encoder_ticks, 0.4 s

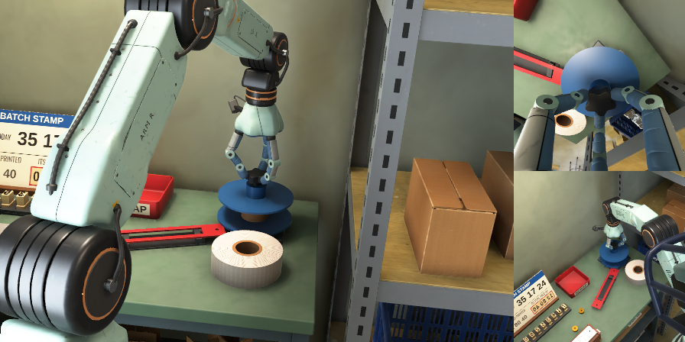R joints 26 35 73 4 64 59, 517 -261 126, -1 0 -100, 5 -100 0, 37, tips 0 -25 146, 24 14 146, -24 14 146. Torso joints 254. Base. Camera -643 -159 659, 91 -8 -41, -6 -100 5
2349,2445,2884,2096,2778,2722,37,0,-25,146,24,14,146,-24,14,146,254,0,0,2048

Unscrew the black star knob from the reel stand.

2353,2448,2877,2101,2783,2169,23,0,6,128,-12,-7,121,15,-4,120,254,0,0,2048
